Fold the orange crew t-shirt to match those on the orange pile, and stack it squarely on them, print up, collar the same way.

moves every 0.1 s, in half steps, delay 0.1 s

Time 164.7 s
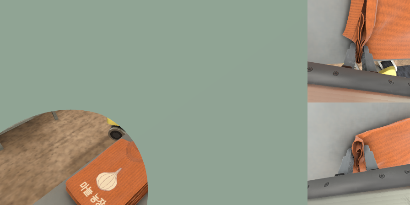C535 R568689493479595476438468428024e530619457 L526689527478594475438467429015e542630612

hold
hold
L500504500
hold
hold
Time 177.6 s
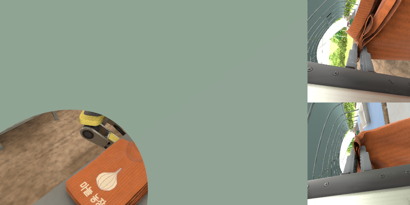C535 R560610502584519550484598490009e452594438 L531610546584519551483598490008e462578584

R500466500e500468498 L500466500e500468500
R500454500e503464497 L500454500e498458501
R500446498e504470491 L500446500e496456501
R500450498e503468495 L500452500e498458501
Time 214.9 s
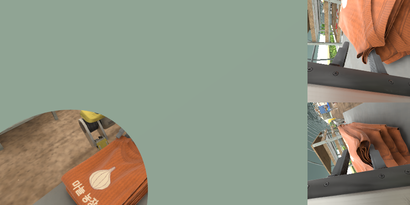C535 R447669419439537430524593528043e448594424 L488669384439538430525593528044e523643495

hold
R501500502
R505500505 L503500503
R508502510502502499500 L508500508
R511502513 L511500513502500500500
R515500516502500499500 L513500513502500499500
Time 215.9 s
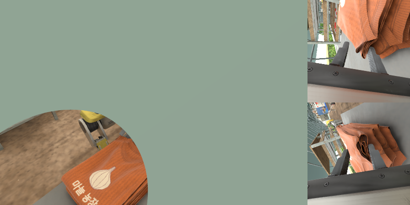C535 R451669425440541431527591530044e449595427 L492669389440540431527591530044e527641499

R515498516505500497500 L513498515505500497500
R515496516505500497500 L515496516503500495500
R513494515505500495500 L514496518505500495500
R513492513505500495500 L513494515505500495500
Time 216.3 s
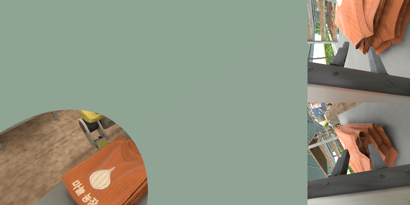C535 R454668428441545433529589534044e449594428 L495668393441545432529590533044e529639502

R513492513505500495500 L513492513505500495500e512478509
R511492513505500495500 L511492513505500495500e511478507
R511490513505500495500 L511490513507500496500e509478504
R511490513508500494500 L511488513508500494500
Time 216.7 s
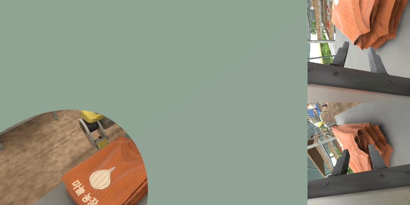C535 R457666431443550435533587537044e449593428 L498666396443549434532587537044e531634504

R509488513508500494500 L509488513508502494500
R508486510508500494500 L508486510508500494500
R506488508505500495500 L506488508507500496500
R505492505503500497500 L505492505505500497500
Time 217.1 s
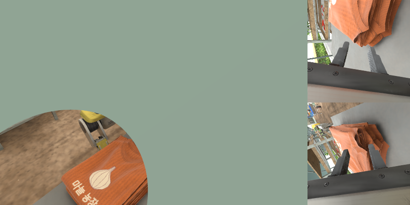C535 R459663434445556438537583542044e448590427 L500663398446556437537583542044e533629505

R501496502502500499500
hold
hold
R502502499498498500493 L497500503498506500493
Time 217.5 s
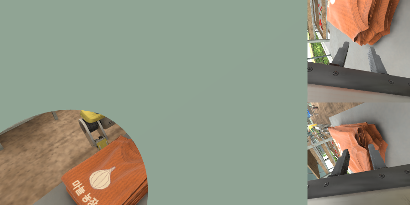C535 R460663434446557439538582543044e447589427 L500663399446557438537582543044e533629505

R505504497498496501500 L492502508498512501500
R507508496497494503493 L489506510497514503493
R508510494497494503500 L489510512497516503500
R508512494498492501496 L489512512497518503500
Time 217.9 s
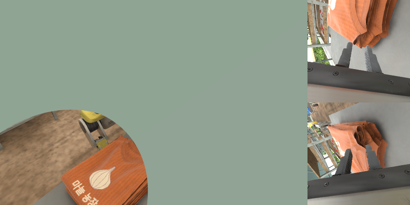C535 R461664433447556436535583543032e448591428 L499664400440555442540583539029e532632504

R508514492496492501500 L489514510498520501500
R508514492495492503500 L490514508497520503500
R508516492495492505500 L488516507497518505500
R507518489495494505500e509524504 L488520505494516507500
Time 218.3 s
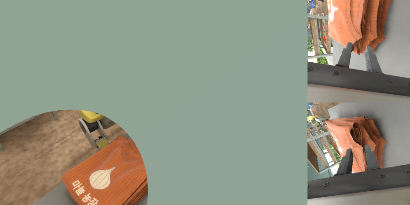C535 R463667432450552431531585542028e450594430 L496667403431553451543585531029e530635502

R507520489493494504500e507534496 L487520503494516507500
R504520491493494504500e506536493 L489520502497514505500
R502514492495496503500e503524495 L492514500499510504500
R501506496 L496508501500504502500
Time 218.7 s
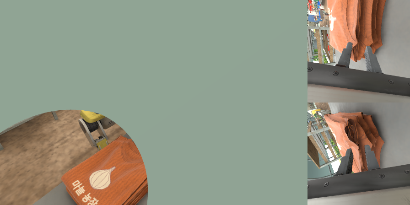C535 R464671429451547427526588539028e451600429 L494671403423547457542588523029e527639498

L498502500
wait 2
R500500500
hold
R497502495 L497502497
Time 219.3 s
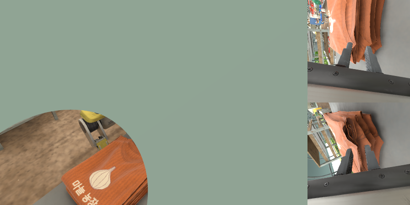C535 R464672429451547426526588539028e451601429 L493671403423547458541588522029e527639498

R494504490 L494502492
R493506488 L490504489
R491506486500498500500 L486502489
R489504485 L484502488
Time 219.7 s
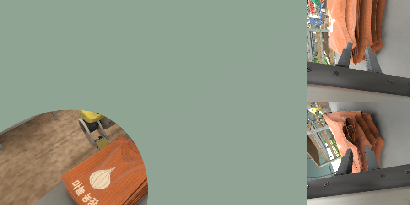C535 R462673427452547426526588539028e451600427 L492672402423547458541588522029e526640496

R488502483 L484502488
R488502481 L484502488
R490502483 L484502490
R493500488 L487502493
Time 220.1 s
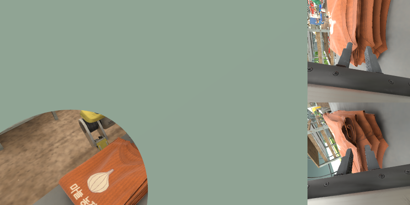C535 R460673424452547426525588539028e449600424 L488672399423547458541588522029e524640494

R494500490 L491502496
L495502497
hold
hold
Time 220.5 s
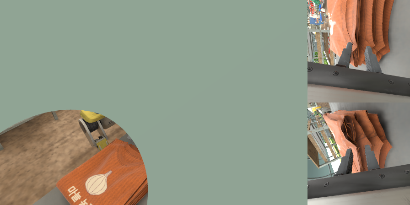C535 R459673422452547426525588539028e449599423 L487672398423547458541588523029e524640493

hold
R500500498500500500493 L498500500500500500493
hold
R500500500500500500493 L499500498500500500493
hold
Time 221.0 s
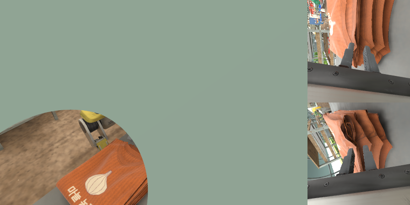C535 R459673422452547426525588539013e449599423 L487672398423547458542588523015e524640493

R500500500500500500495 L500500500500500500494
hold
R500500500500500500497 L502500500500500500497
hold
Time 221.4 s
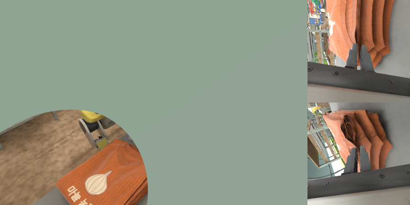C535 R459673422452547426525588539000e449599423 L486672398423547458542588523000e524640493

hold
hold
hold
hold
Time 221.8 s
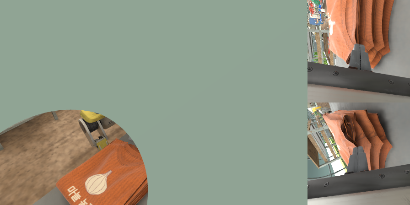C535 R459673422452547426525588539000e449599423 L487672398423547458542588523000e524640493

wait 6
R498490501502502499500 L500488500500498498500
R497478503505502495500 L502478500503496495500
R495474503508502494500 L504474499504494493500
R493474503510504494500 L503476495506492491500
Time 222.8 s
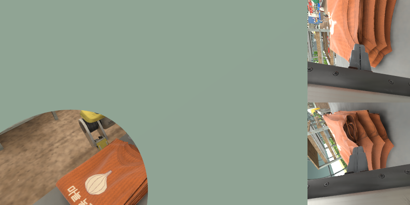C535 R459670422453550428528587542000e446595421 L487669398425550457543587525000e526637494

R485478494510504492500 L497480485507494489500
R477484484512502493500 L491486475507496489500
R470490479512502495500 L485492468507496489500
R468496478510504494500 L481496467507496489500
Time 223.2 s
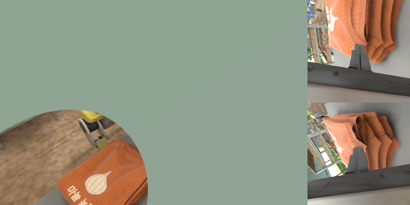C535 R455666420454558433533581548000e440590413 L486665394431558456549582531000e525631489

R471502477510504492500 L481502469507496489500
R475506478510502494500 L484508472507496489500
R480508481507502496500 L487512478504498493500
R485508486505502497500 L491512486503498495500e488490481
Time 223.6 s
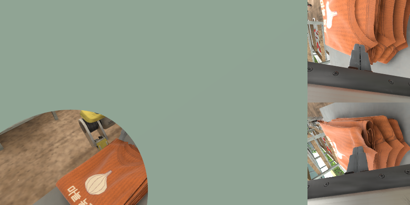C535 R448666416456565439538576553000e432588406 L482666388437565458554576536000e520628482

Re491494496 L496506493e494490490
R499502498
R500500500500500500500
R500500500
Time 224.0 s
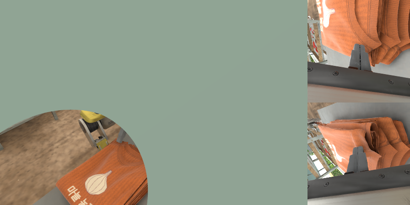C535 R447667414456567440539575554000e431587405 L481667386438567458555575537000e520627481

hold
hold
R500502500 L500502500
R500504500 L500504500
L500506500
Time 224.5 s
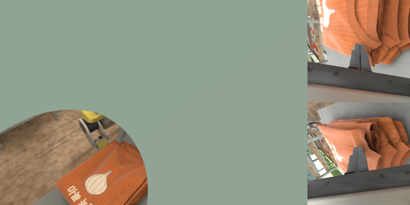C535 R447667414456567440540574554000e431587405 L481667386438567458555575537000e520627481

R500502500 L500506500
R500502500 L500504500
R500504500 L500504500
L500504500
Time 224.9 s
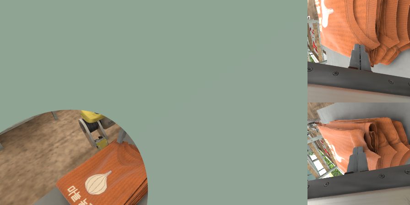C535 R447668414456567440540574554000e432588405 L481669386438567458555575537000e519628481

R500502500 L500504500
R500502500 L500504500
R500504500 L500504500
L500504500
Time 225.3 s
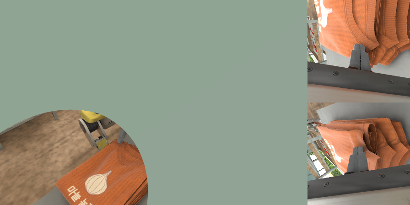C535 R447668414456567440540574554000e432588405 L481670386438567458555575537000e519628481

R500502500 L500504500
R500502500
R500502500 L500502500
R500502500 L500504500
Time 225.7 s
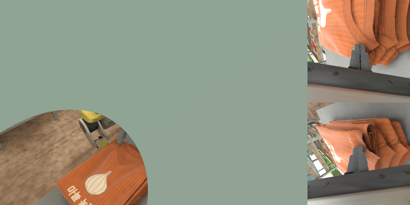C535 R447669414456567440539574554000e432588405 L481670386438567458555575537000e519629481

R500502500 L500504500
L500504500
R500502500 L500504500
R501502502 L501504502
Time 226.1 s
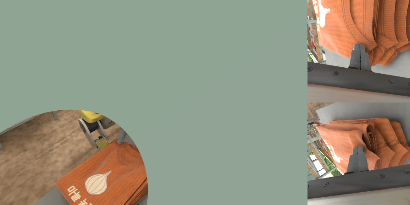C535 R447669414456567440540574554000e432589405 L481671386438567458555575537000e519629481

R503502505 L503504505
R504502507 L503504505
R505502505 L503504505
R505502505 L505504505
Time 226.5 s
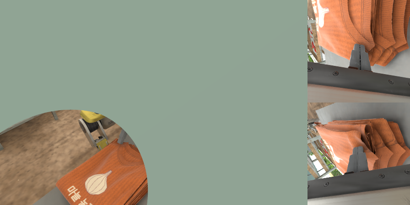C535 R448670415456567440539574554000e433589406 L482672387438566458555575537000e520630482

R505502505 L505504505
R505502505 L505504505
R505502505 L505504503
L503504503
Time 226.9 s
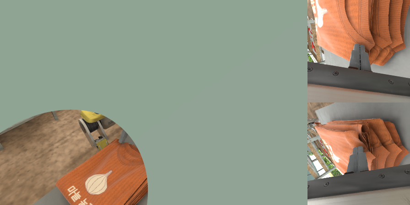C535 R449670416456567440539574554000e434590407 L483673388438566458555575537000e520630483

hold
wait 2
R500502500
R500504500
R502504500
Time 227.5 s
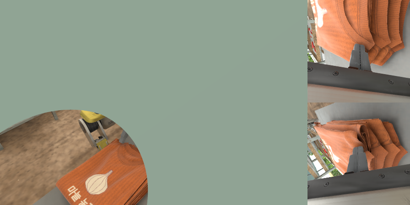C535 R449671417456567440540574554000e435590407 L483673388438566458555575537000e521630483

R502504500
R503502503 L503502503
R505502505 L507502506
R504500507 L508502508
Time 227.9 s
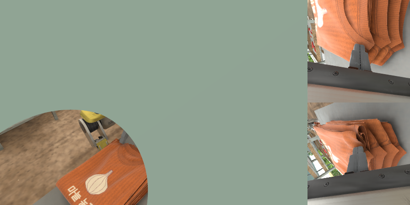C535 R449671417456567440540574554000e435591407 L483673388438566458555575537000e521630484

R506500508 L506502508
R506500508 L506502508
R506500508 L506502508
R506500508 L506500508
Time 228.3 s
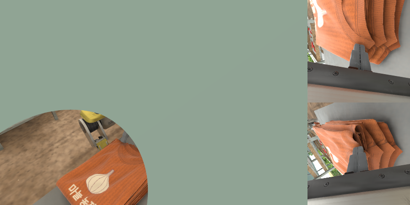C535 R451671419456567440539575554000e437591409 L485673390438566458555575537000e522630485

R505500505 L505500505
L503500503
hold
hold
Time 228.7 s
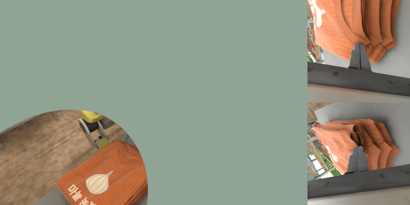C535 R452671420456567440539574554000e437592409 L486673391438567458555575537000e523630486

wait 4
R500494500
R500490498
R497488497
R495488495
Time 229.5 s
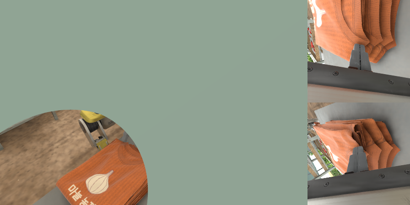C535 R452670419456567440540574554000e436591409 L485673391438567458555575537000e523630486

R494492492
R492496490
R490500489
R488500489
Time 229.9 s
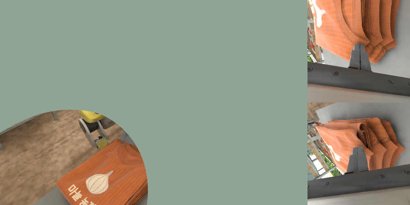C535 R450668418456567440540574554000e434589407 L485673391438567458555575537000e523630486

R489502487
R491504487
R490506491
R489510493
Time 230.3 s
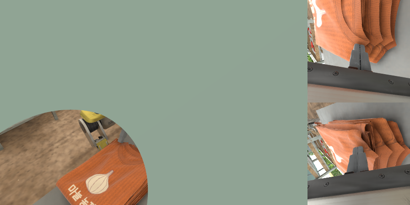C535 R448669415456567440540574554000e432589405 L485673391438567458555575537000e523630486

R493514494
R497516497
R502512500
R505508503
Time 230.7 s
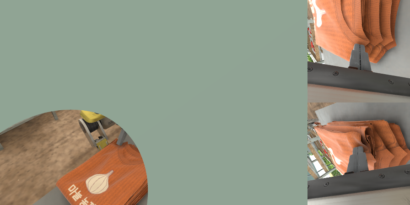C535 R446672414456567440539575554000e433591405 L485673391438567458555575537000e523630486

R506506508
R509504513
R509502513
R508502510502498499500
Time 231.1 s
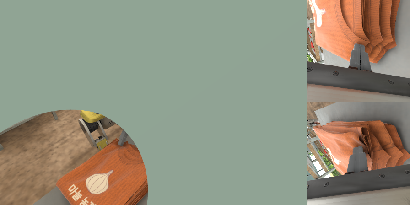C535 R448672416456566440539575553000e435592406 L485673391438567458555575537000e523630486

hold
hold
hold
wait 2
R502476500502500499500 L500482502
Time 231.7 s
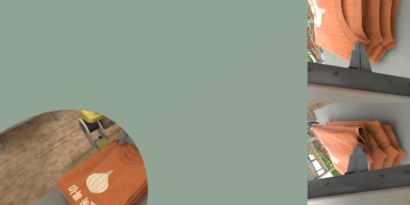C535 R448673417456567440539574554000e435592406 L485673391438567458555575537000e523630486

R502452500507500497500 L501466502502502500500
R497446495513494499500e461456483 L503464505
R493452486520488501500e449460473 L503474505
R486460474524484504500 L507480504
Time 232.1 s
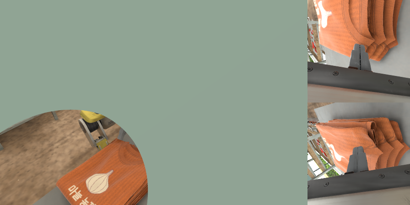C535 R448662415460573445537568563000e426584402 L486666392438567459555574537000e524627487

R479468460526482504500 L507486504
R473474448528482505500 L505490505
R468478443527480506500 L505492505
R468486443525480506500 L505494503
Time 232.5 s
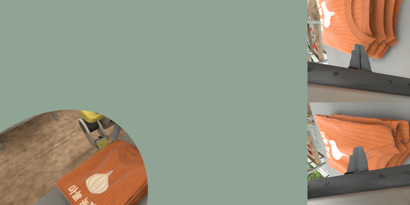C535 R442656405464582455525554580000e407581392 L487664393438567459555574537000e525626488

R471492448523478506500 L505494503
R475494449520476503500 L505494503
R475494449518474500500 L503494503
R475496449518472500500e423510488 L503496503
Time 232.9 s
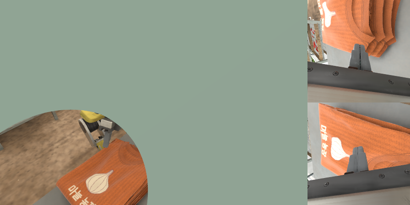C535 R436654393470588464509540591000e389584387 L488662394438567459555574537000e526625488

R477498449518470500500 L503498503
R478498447516470500500 L503498503
R476498445516472500500 L503496503
R476498445518472500500 L503496503
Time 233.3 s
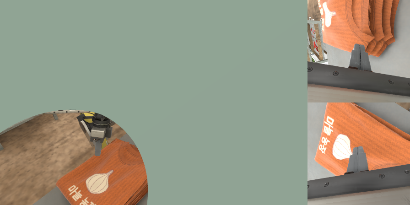C535 R431654382478593470488528595000e373588385 L489662394438567459555574537000e526625489

R476500447518472500500 L503498503
R474500445518472500500
R475500443516472500500 L501498502
R475502443515470497500 L503498503
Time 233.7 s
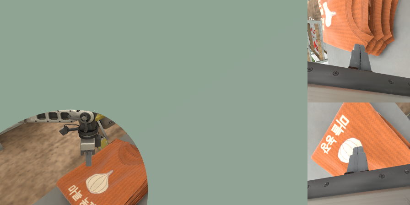C535 R425654369484597480468514594000e362594386 L490661395438567459555574537000e526624490

R475502443515470497500 L503498503
R473504440514470495500e474512506 L502498500
R474506438514470493500 L502498500
R474506436512470493500 L501498502
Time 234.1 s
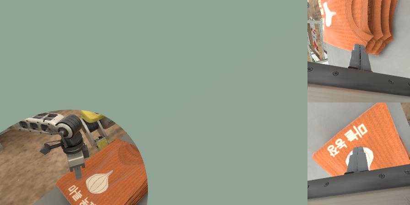C535 R419654356491599488448505585000e356597387 L490661395438567459555574537000e527624490

R474508434512468493500 L503498503
R474510434512468493500
R474512436512470495500 L503498503
R478510447509476496500
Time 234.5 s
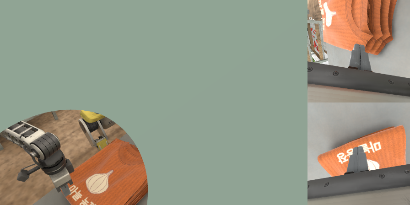C535 R413657342498600497430501572000e356600386 L491660396438567459555574537000e527624491

R484506463507484496500
R492502482502490499500
R499500496500496500500
hold
